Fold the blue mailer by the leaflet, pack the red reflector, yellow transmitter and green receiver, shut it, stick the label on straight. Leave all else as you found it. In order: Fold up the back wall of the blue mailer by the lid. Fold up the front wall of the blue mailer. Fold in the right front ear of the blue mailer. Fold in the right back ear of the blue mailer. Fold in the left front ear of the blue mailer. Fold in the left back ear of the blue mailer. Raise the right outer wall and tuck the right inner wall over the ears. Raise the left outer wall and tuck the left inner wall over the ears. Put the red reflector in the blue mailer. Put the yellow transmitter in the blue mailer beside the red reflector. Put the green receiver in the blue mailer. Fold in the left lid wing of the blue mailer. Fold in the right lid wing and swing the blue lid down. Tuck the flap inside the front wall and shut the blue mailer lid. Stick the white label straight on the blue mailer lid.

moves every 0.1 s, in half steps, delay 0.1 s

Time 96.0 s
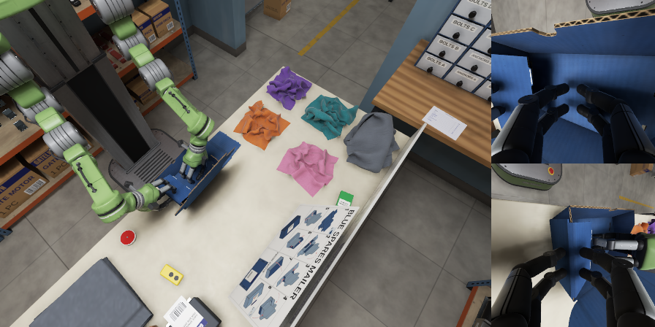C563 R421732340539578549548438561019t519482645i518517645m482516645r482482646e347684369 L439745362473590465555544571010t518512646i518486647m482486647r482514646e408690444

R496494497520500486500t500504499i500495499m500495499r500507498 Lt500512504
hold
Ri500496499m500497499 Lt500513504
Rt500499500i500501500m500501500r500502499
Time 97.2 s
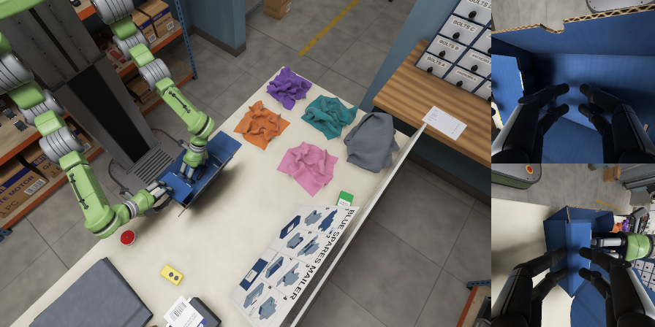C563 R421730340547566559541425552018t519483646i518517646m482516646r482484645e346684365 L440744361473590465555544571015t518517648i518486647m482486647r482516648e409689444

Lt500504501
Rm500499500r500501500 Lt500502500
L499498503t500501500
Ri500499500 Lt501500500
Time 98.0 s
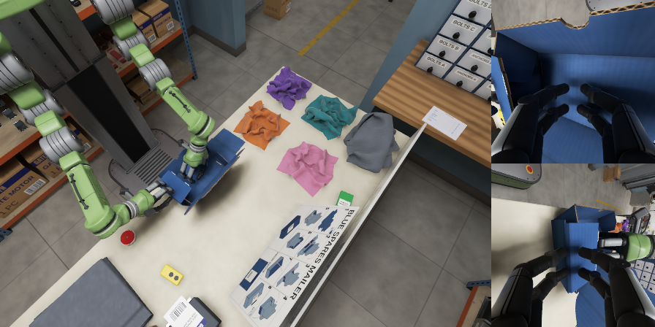C563 R421730339546566559541425552016t519483646i518515646m482515646r482484646e346684365 L440743362473590465555544571016t518518648i518486647m482486647r482514646e409689444

R497508499510500493500
R497512499513500491500i500504501 L496506502
R497514499509500491500 L495516503
R498510501504500496500 L496504506
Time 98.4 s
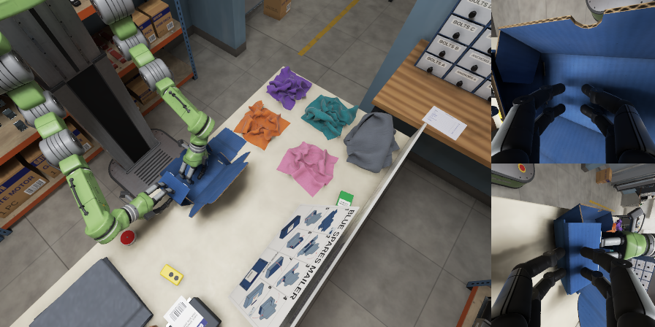C563 R421732339550559564536419546022t519481646i518519647m482519647r482480647e346685363 L440744361473590465555544571024t518519646i518480647m482480647r482520646e408689444

Rr500501500 L497480508
L505448513505500497500t500504501
L516420523511500490500t500501500
L525420537522500482500
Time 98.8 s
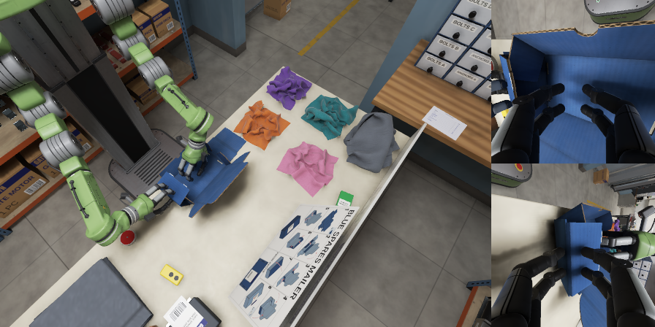C563 R421733339550557565535418545023t519480647i518520647m482520647r482480647e346685362 L441737364475591467556541572026t518521647i518479647m482479647r482521646e408687445

L533436548533500477500
L544462561534502474500
L554488571530502476500
L547520562521500485500
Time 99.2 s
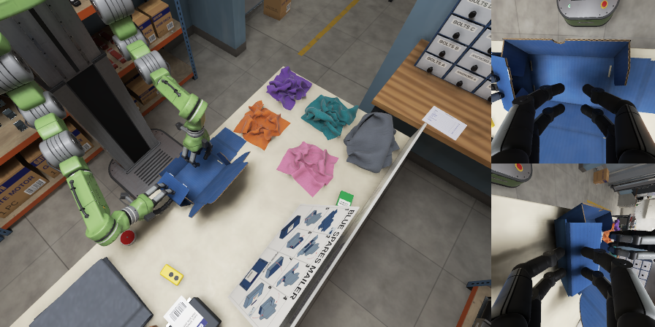C563 R421733339550557565535418545023t519480647i518520647m482520647r482480647e346685362 L449726375492599488561515578026t518521647i518479647m482479647r482521646e408679443

L527552536512500492500
L511564517
L503558505
L499536503
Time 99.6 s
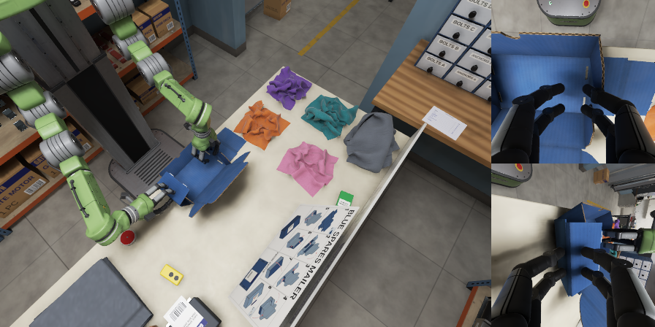C563 R421733339550558565536418545023t519480647i518520647m482520647r482480647e346685362 L455737382497600496562506578026t518521647i518479647m482479647r482521646e409683445

L499514503
hold
hold
L498496501
L495482498
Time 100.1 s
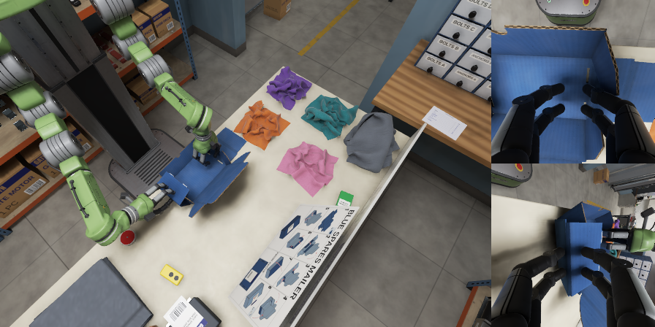C563 R421733339550558565536418545023t519480647i518520647m482520647r482480647e346685362 L455740382497600496562505578026t518521647i518479647m482479647r482521646e408685445

L495466494
L501446488
L512434489501502502500
L531444504
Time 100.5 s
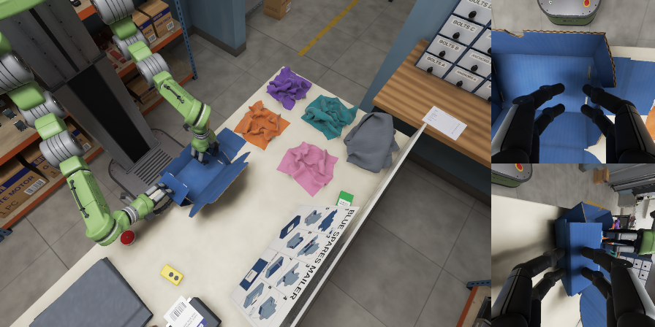C563 R421733339550558565536418545023t519480647i518520647m482520647r482480647e346685362 L455733380497600495562505579026t518521647i518479647m482479647r482521646e409681443

L544464520
L540482527
R499498503 L530496525
L517500516
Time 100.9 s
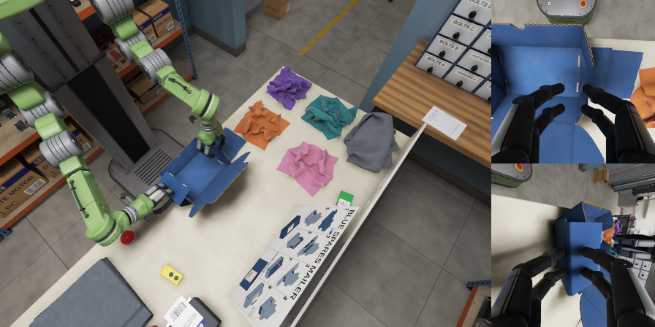C563 R421733339550558565536418545023t519480647i518520647m482520647r482480647e346685362 L463725383496600496562506578026t518521647i518479647m482479647r482521646e414676442

hold
hold
hold
hold
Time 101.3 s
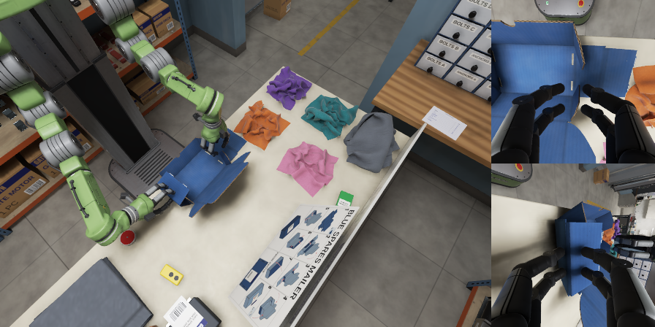C563 R421733339550558565536418545023t519480647i518520647m482520647r482480647e346685362 L465725385496600496562506578026t518521647i518479647m482479647r482521646e415676443

L506512508
L513526512
L509536509
L502534504
